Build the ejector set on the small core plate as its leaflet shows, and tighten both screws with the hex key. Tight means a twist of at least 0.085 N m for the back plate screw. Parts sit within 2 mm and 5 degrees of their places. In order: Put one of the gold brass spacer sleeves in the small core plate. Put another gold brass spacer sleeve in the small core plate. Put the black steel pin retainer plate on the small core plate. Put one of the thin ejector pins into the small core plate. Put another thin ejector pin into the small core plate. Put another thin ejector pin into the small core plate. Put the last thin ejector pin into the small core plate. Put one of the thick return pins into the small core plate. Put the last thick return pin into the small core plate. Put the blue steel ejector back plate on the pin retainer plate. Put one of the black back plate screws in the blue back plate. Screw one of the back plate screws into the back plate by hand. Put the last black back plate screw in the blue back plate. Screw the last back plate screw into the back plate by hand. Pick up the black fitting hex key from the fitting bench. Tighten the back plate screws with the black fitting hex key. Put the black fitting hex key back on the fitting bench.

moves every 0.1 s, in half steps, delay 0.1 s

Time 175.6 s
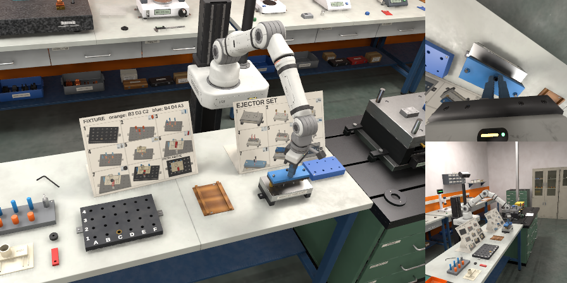C539 R599758532499600500427500432009e568651605

R500498500498616499500
R500498500500616500500
R499498502500616500500
R500498500500616500500
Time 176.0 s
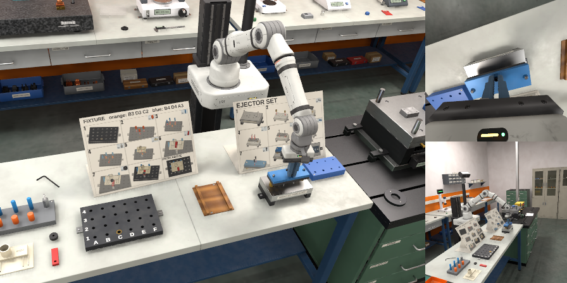C539 R599758532500600500400500506008e568651605

R500498500500616500500
R500498500500614500500
R500498500500614500500
R500498500500616500500
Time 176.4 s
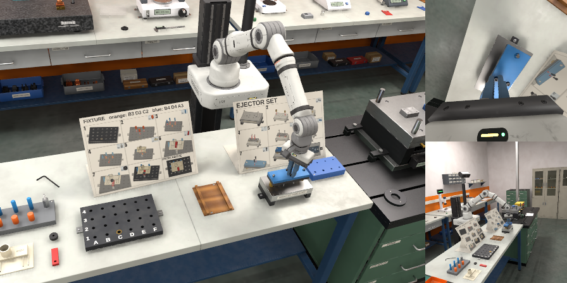C539 R599758532500600500436499577008e568651605

R500498500498616499500
R500498500498592499500
R500498500500548500500
hold
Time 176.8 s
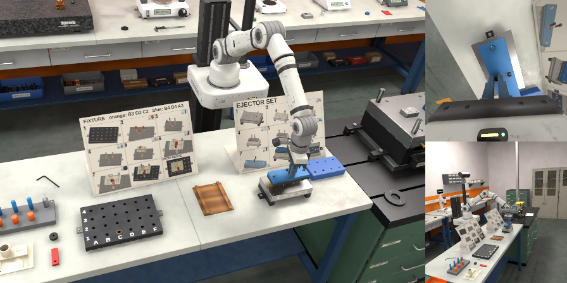C539 R599758532500600500502500600008e567651605

hold
hold
R500498500500500500507
hold
hold
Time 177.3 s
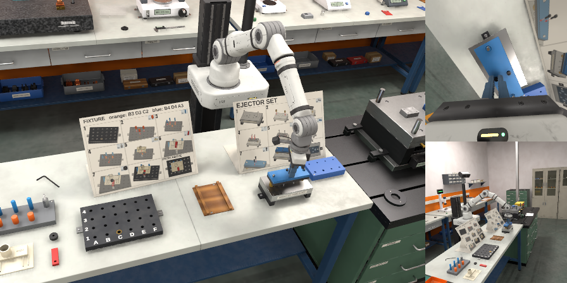C539 R599758532500600501504499600008e567651605

hold
hold
hold
R499500502500476500500
R500500500500432500500
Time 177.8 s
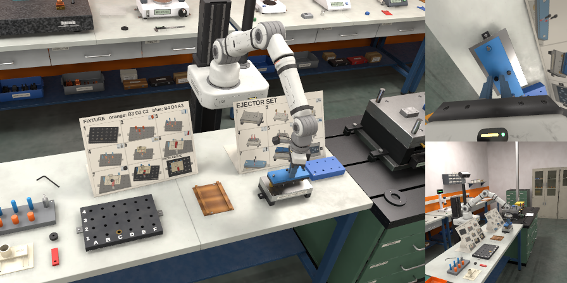C539 R599758532500600501498499600015e567651605

R500498500498398499500
R500500500500386500500
R499500502500384500500
R500500500500384500500
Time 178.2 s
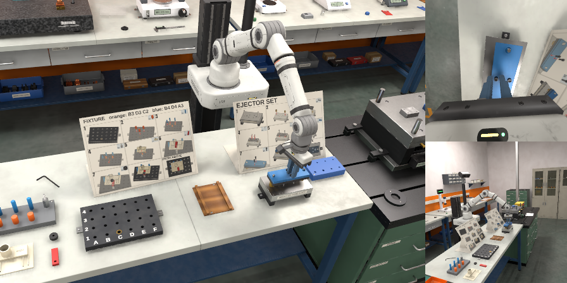C539 R599758532500600500430500571015e567651605

R500498500500384500500
R500498500500384500500
R500500500500384500500
R500500500500386500500
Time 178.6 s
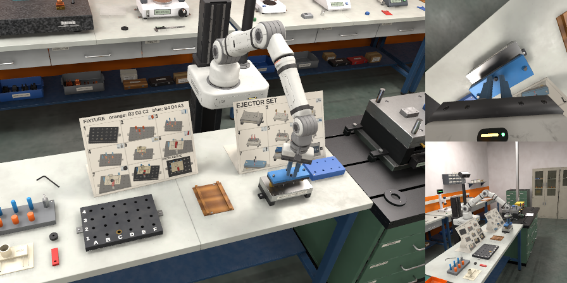C539 R599758532500600500400500497015e567651605

R500500500500386500500
R500498500500384500500
R500498500500384500500
R499498502500384500500
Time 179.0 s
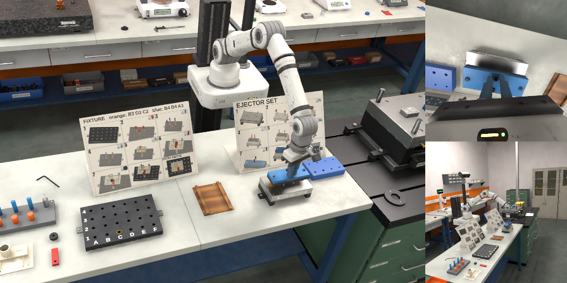C539 R599757532500600500434500425015e567651605

R499500502500384500500
R500500500500384500500
R500500500500386500500
R500500500500386500500
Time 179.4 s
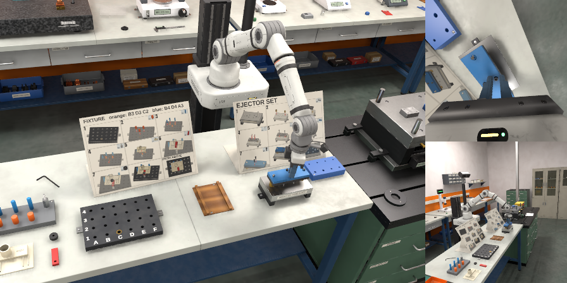C539 R599758532500600500509500400015e567651605

R500500500500384500500
R500500500500384500500
R500500500500384500500
R499498502498384499500
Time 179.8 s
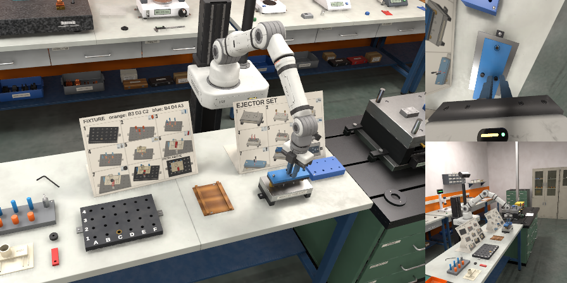C539 R599758532500600500579500438015e567651605

R500498500498384499500
R500498500500386500500
R500500500500410500500
R500502500500452500500
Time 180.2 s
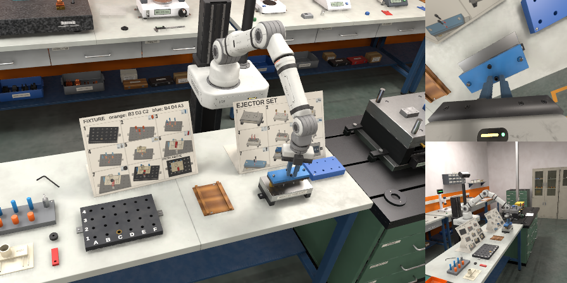C539 R599758532500600500600500510015e567651605

hold
hold
hold
R500498500500500500493
hold
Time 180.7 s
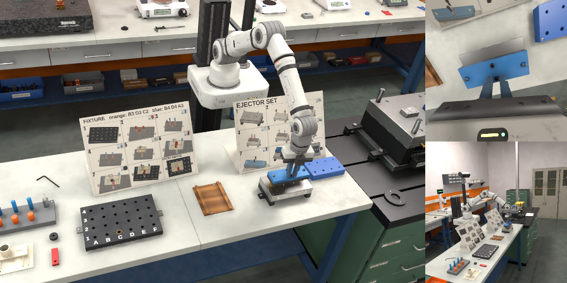C539 R599758532500600500599500516015e567651605

hold
R499500502
R499500502500524500500
R499500502500568500497
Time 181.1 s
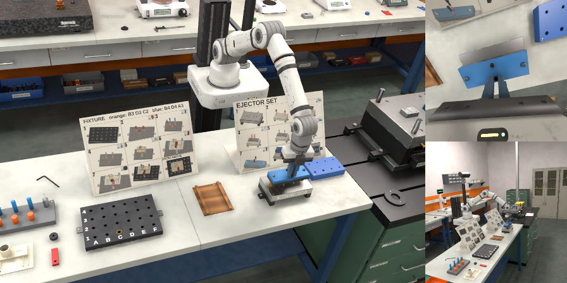C539 R599758532500600500599500511009e567651605

R499500502500602500500
R499500502500614500500
R499500502500616500500
R500500500500616500500
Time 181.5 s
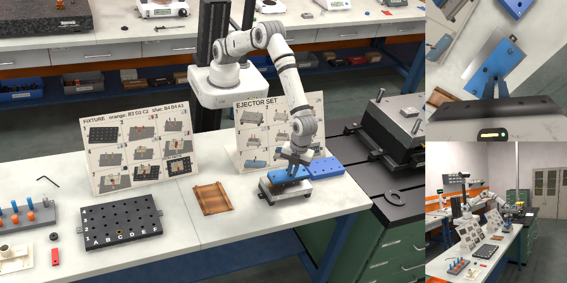C539 R599758532500600500580500440008e567651605

R500500500500616500500
R500500500500616500500
R500500500500616500500
R500500500500616500500
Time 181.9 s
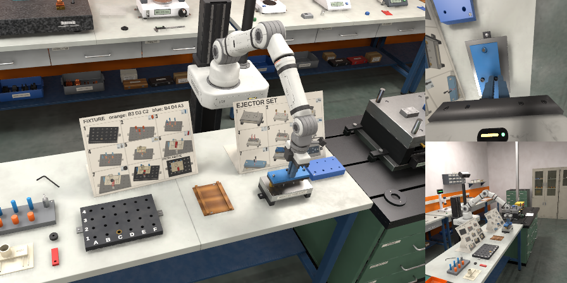C539 R599758532500600500510500401008e568651605

R500500500500614500500
R500500500500614500500
R500500500500616500500
R500500500500616500500
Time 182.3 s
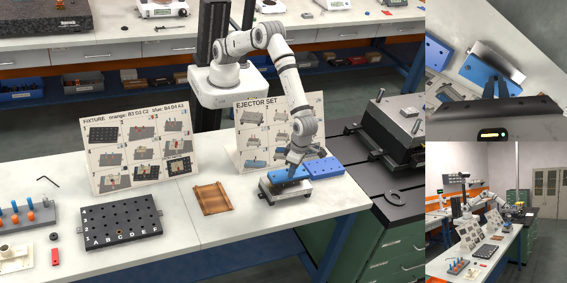C539 R599758532499600500435500424008e568651605

R500500500500616500500
R500500500498616499500
R500500500498616499500
R500500500500614500500
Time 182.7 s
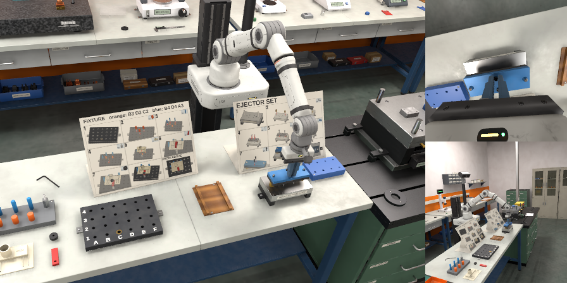C539 R599758532500600500400500496008e567651605

R498500499500614500500
R498500499500616500500
R498500499500616500500
R498500499500616500500
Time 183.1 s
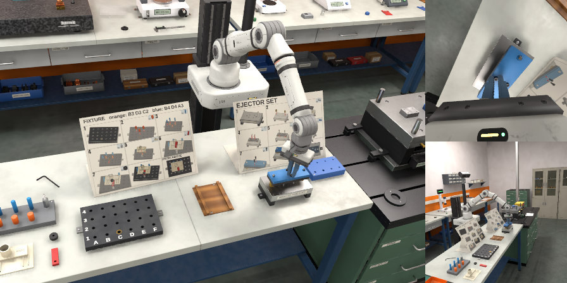C539 R599758532500600500429500570008e567651605

R498498499500616500500
R498498499500616500500
R498498499500590500500
R498498499500548500500
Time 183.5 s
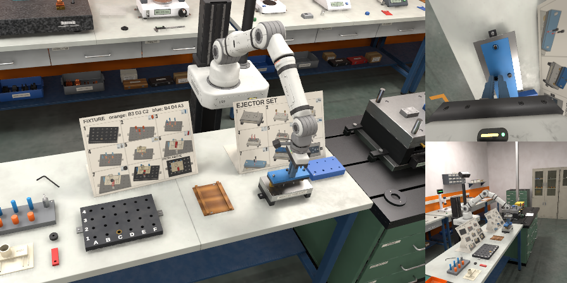C539 R599758532500600500497500600008e567651605

hold
hold
hold
R498498499499498502507
hold
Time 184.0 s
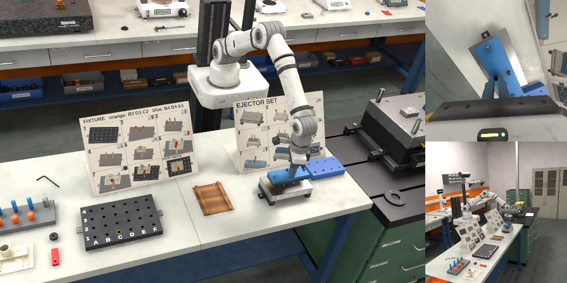C539 R599758532500600500504500600008e567651605

hold
hold
hold
hold
R499500502500476500500
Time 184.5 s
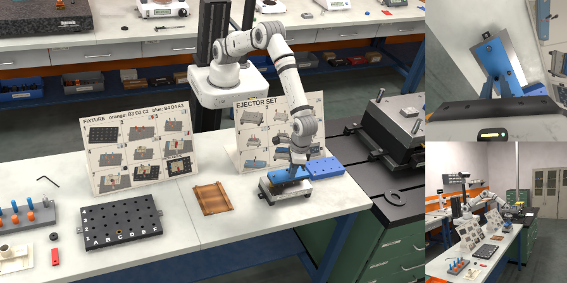C539 R599758532500600500503500600015e567651605

R499500502500432500500
R500500500500398500500
R500500500500386500500
R500500500500384500500
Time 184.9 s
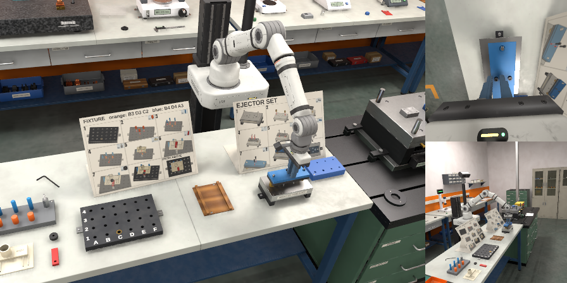C539 R599758532500600500446500584015e567651605

R500498500500384500500
R500498500500384500500
R500500500500386500500
R499500502502386501500
